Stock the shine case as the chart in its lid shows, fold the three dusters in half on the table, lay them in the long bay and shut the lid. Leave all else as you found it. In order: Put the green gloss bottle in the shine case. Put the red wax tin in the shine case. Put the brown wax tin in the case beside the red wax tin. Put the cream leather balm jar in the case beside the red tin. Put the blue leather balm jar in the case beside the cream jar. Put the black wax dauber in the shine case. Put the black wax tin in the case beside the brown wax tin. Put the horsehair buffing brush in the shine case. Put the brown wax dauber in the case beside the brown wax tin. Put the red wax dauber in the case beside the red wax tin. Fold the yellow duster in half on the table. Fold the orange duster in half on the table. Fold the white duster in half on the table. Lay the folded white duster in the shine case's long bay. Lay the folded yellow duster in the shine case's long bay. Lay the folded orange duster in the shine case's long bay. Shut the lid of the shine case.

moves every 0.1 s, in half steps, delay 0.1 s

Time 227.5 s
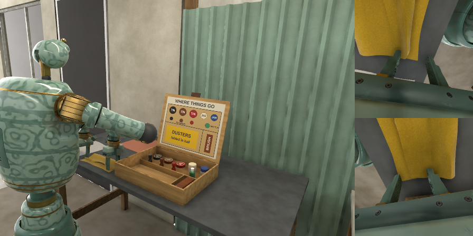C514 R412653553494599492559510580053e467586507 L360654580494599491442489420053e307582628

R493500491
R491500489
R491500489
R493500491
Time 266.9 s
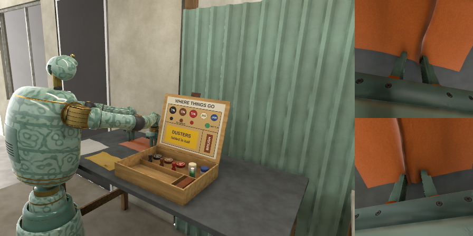C514 R461655638500600500564500577025e445590568 L415656674500600500438500422025e347589654

R500506500500500500495 L500506503500500500495
hold
R500506500499498498495 L500506503500500500495
hold
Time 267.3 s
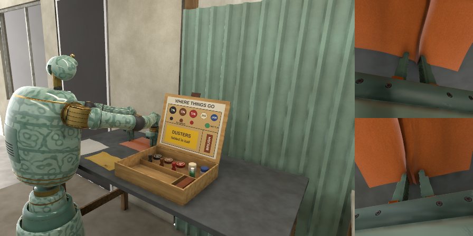C514 R461655638500600500564500577021e445590568 L415656674500600499438499422022e347589654

R502506499498500501495 L500506503503500500495
hold
R502506499500500500493 L501506502500500500493
R500508500500500500493 L501506502500500500493
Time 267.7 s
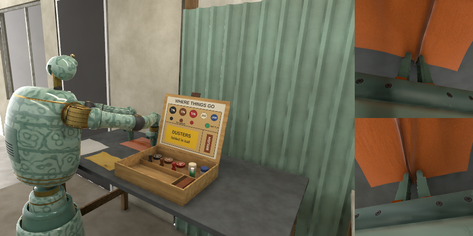C514 R461655638499600500563500577004e445590568 L415656674500600500438500422007e347589654

hold
R500506500
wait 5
R500508500
hold
hold
R502506499
hold
hold
hold
R500508500
